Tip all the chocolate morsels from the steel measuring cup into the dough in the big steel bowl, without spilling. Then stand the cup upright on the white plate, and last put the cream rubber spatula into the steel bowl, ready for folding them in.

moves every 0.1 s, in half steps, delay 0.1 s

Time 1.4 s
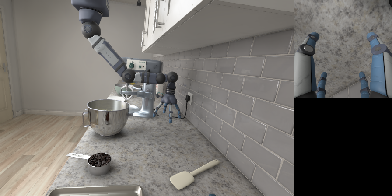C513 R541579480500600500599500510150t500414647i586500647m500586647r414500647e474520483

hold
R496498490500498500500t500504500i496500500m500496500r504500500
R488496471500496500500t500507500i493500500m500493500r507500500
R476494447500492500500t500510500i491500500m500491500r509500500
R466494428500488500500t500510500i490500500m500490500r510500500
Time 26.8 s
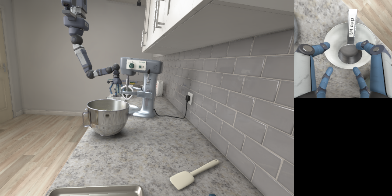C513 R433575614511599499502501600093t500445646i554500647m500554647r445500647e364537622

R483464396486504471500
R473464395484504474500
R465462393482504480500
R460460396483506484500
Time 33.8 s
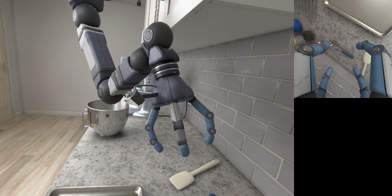C513 R524540326530591470522524594093t500445646i554500647m500554647r445500647e470526382

R500532500e500534500
R500546500e499544502
R500550500e497546503
R500548500e497544501
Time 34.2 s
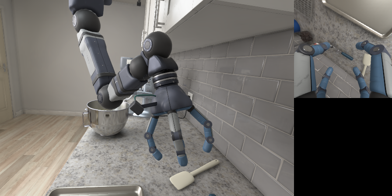C513 R524547326530591470522524594093t500445646i554500647m500554647r445500647e470532382

R500544500e500542500
R500540500e500542500
R500540500e500542500
R500540500e501540498
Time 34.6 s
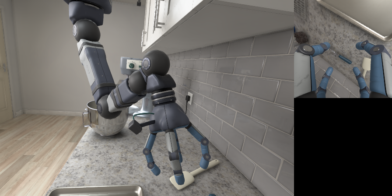C513 R524557326530591470522524594093t500445646i554500647m500554647r445500647e469542383

R500534500e503538497
R500520500e504528495
hold
hold
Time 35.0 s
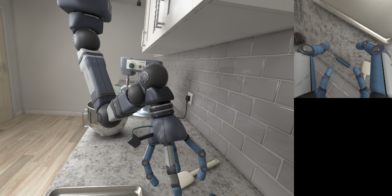C513 R524564326530590470522524594093t500445646i554500647m500554647r445500647e470550382

R500500500
hold
hold
R515508510503500499500t500504500i497500500m500497500r504500500
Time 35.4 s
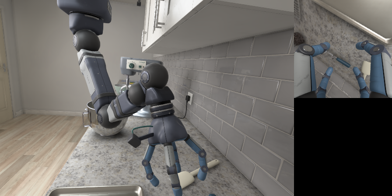C513 R524563326530590470522524594093t500445646i554500647m500554647r445500647e470550382

R530516523504502500500t500507500i493500500m500493500r507500500
R545524539508502501500t500510500i490500500m500490500r510500500
R554528554512502503500t500511500i489500500m500489500r511500500
R562534572516502504500t500511500i488500500m500488500r511500500
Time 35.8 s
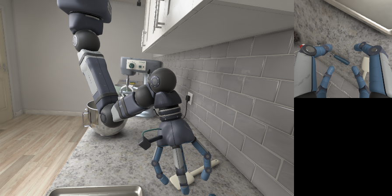C513 R532567332529592474523520595077t500454646i547500647m500547647r453500647e472550384

R566536584519502507500t500501500i498500500m500498500r502500500
R566536593520500514500t500505499i492500498m500492498r508500498
R567534596520498519500t500501500i498500500m500498500r502500500
R564532594520498521500t500504500i495500500m500495500r504500500
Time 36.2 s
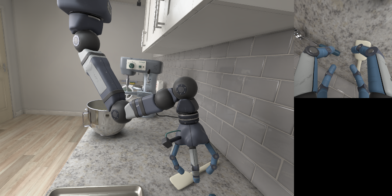C513 R546575351521597486523509597061t500461646i538500646m500538646r462500646e481547389

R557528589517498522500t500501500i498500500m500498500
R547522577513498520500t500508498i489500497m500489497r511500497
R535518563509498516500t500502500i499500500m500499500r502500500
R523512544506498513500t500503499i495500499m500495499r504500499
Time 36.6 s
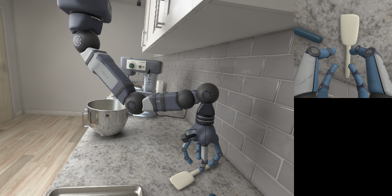C513 R557581370505600498521501598049t500467645i531500645m500531645r468500645e493538395

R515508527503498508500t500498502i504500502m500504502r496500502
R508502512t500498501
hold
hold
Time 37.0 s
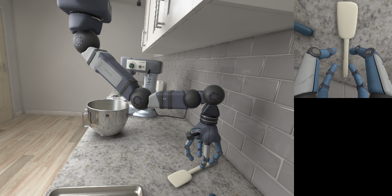C513 R560583375500600500520500598053t500465647i534500647m500534647r466500647e498534397

hold
R491504512
R484508524502502501500
R478514534
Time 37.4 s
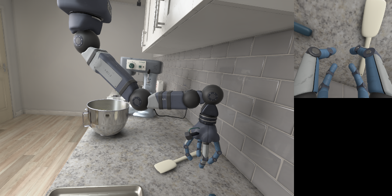C513 R559583377500600500520500598054t500465646i535500647m500535647r465500647e497535397

R476516533
R481518525
R490516513
hold
